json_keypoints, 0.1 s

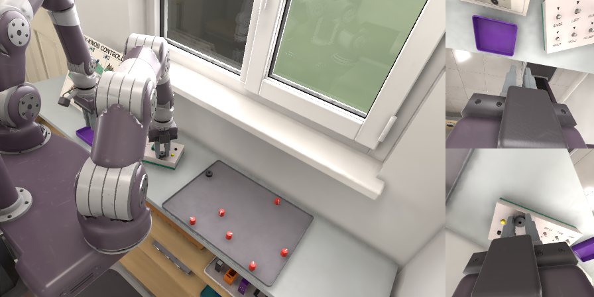R 429 76 799, 0 0 -100, -85 53 0, 24. L 312 300 861, 0 0 -100, 0 -100 0, 18. Base. Camera -137 -519 1507, 66 41 -63, 60 -79 13
{"right": {"points": [429.4, 75.8, 919.3, 447.7, 64.4, 799.2, 410.6, 87.7, 799.3]}, "left": {"points": [311.4, 300.2, 981.0, 311.8, 281.3, 861.0, 311.7, 319.1, 861.0]}, "base": [0.0, 0.0, 0.000]}

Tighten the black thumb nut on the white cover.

{"right": {"points": [430.1, 75.4, 919.4, 438.2, 69.8, 799.4, 421.4, 81.3, 799.4]}, "left": {"points": [311.4, 300.0, 981.0, 311.8, 281.0, 861.0, 311.7, 319.3, 861.0]}, "base": [0.0, 0.1, 0.000]}
